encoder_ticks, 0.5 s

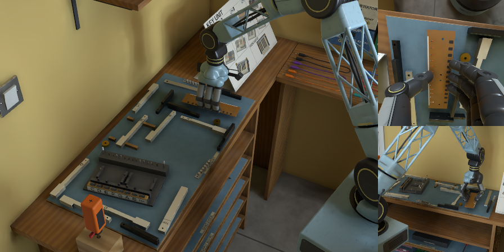R joints 23 38 17 97 -13 47 -107, 746 -128 60, 0 0 -100, -29 96 0, 32, tips 0 -29 176, 30 26 178, 0 26 178, -30 26 178. Torso joints 445. Camera -124 1021 1223, 49 -57 -67, -76 -65 0
2305,2475,2238,3149,1895,2588,832,32,0,-29,176,30,26,178,0,26,178,-30,26,178,445

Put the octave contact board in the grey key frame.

2203,2412,2184,3144,1963,2644,1151,18,0,-23,174,30,23,177,0,23,177,-30,23,177,445
